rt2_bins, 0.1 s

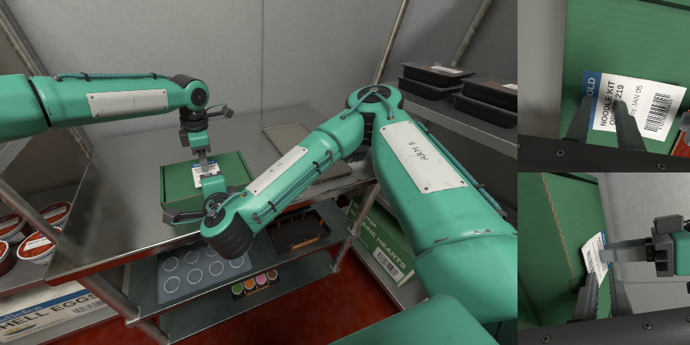R 549 -29 105, 96 5 -26, 26 0 96, 14. L 647 -22 89, 0 0 -100, -100 -3 0, 28. Base. Head -18 40. Camera 135 -26 467, 73 -24 -65, -31 -95 0

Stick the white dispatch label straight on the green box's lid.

0 128 117 136 127 136 128 222 128 128 128 128 128 128 190 128 128 128 128 128
